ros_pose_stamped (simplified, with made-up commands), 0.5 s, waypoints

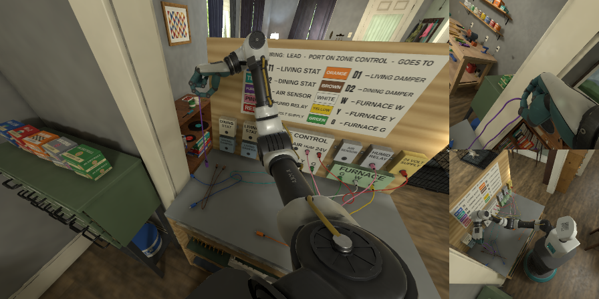R 533 -304 1362, 18 46 -87, 43 76 49, 0, tips 17 39 107, 19 51 108, 7 45 63, -10 43 56, -22 42 51. Base. Head -38 39. Camera 61 -58 1554, 61 -47 -63, -61 -79 0
pose: {position: {x: 0.5326, y: -0.3041, z: 1.3625}, orientation: {x: 0.237, y: 0.937, z: 0.253, w: 0.030}}
gripper: {position: 0.0000}
thumb: {thumb_x: 0.0175, thumb_y: 0.0389, thumb_z: 0.1074}
index: {index_x: 0.0193, index_y: 0.0508, index_z: 0.1084}
middle: {middle_x: 0.0067, middle_y: 0.0451, middle_z: 0.0626}
ring: {ring_x: -0.0101, ring_y: 0.0427, ring_z: 0.0557}
little: {little_x: -0.0218, little_y: 0.0418, little_z: 0.0507}
base: {forward: 0.0000, left: 0.0000, turn_left: 0.000}
head: {pan: -0.657, tilt: 0.682}

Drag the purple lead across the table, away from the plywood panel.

pose: {position: {x: 0.5044, y: -0.3396, z: 1.3453}, orientation: {x: 0.237, y: 0.941, z: 0.239, w: 0.023}}
thumb: {thumb_x: 0.0204, thumb_y: 0.0589, thumb_z: 0.0931}
index: {index_x: 0.0233, index_y: 0.0327, index_z: 0.0940}
middle: {middle_x: 0.0067, middle_y: 0.0449, middle_z: 0.0628}
ring: {ring_x: -0.0105, ring_y: 0.0422, ring_z: 0.0560}
little: {little_x: -0.0211, little_y: 0.0409, little_z: 0.0514}
head: {pan: -0.658, tilt: 0.682}
